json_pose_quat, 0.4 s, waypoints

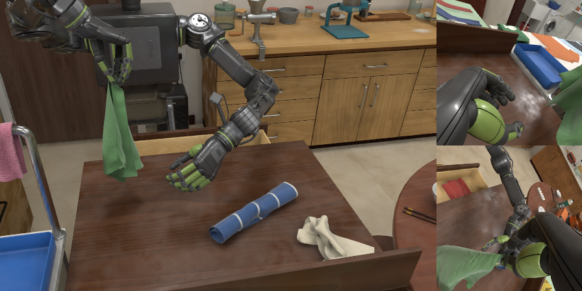R 554 -45 1152, 16 6 -99, -38 92 -1, 0, tips 12 42 124, 22 50 125, 3 50 126, -13 47 121, -27 49 109. L 603 64 916, -19 -83 -52, -97 23 0, 33, tips 15 -23 124, 21 -71 125, 4 -71 125, -13 -71 122, -28 -73 109. Base. Camera 1383 11 1496, -82 17 -54, 20 98 1
{"right": {"position": [0.554, -0.045, 1.152], "rotation": [0.082, -0.194, 0.977, 0.013], "gripper": 0.000, "thumb": [0.012, 0.042, 0.124], "index": [0.022, 0.050, 0.125], "middle": [0.003, 0.050, 0.126], "ring": [-0.013, 0.047, 0.121], "little": [-0.027, 0.049, 0.109]}, "left": {"position": [0.603, 0.064, 0.916], "rotation": [0.385, 0.542, -0.681, 0.306], "gripper": 0.033, "thumb": [0.015, -0.023, 0.124], "index": [0.021, -0.071, 0.125], "middle": [0.004, -0.071, 0.125], "ring": [-0.013, -0.071, 0.122], "little": [-0.028, -0.073, 0.109]}, "base": [0.000, 0.000, 0.000]}

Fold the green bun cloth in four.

{"right": {"thumb": [0.016, 0.054, 0.121], "index": [0.021, 0.042, 0.122], "middle": [0.004, 0.046, 0.124], "ring": [-0.013, 0.048, 0.121], "little": [-0.028, 0.050, 0.109]}, "left": {"position": [0.615, 0.043, 0.921], "rotation": [0.410, 0.488, -0.718, 0.282], "thumb": [0.015, -0.022, 0.124], "index": [0.021, -0.070, 0.125], "little": [-0.027, -0.074, 0.109]}}
